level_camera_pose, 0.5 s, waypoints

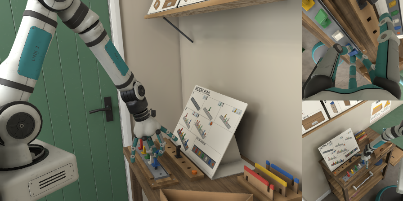R -13 454 1000, 27 96 8, 29 0 -96, 13, tips 0 -14 146, 93 -30 144, 9 12 147, -8 12 146, -90 -29 145. Base. Camera 548, -2 24 97, 100 7 0
R497613500527596508529500404013t500500500i500500500m500500500r500500500l500500500 B500500500

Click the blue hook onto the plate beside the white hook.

R497616500523597507529500404000t500508495m497493496r504494496
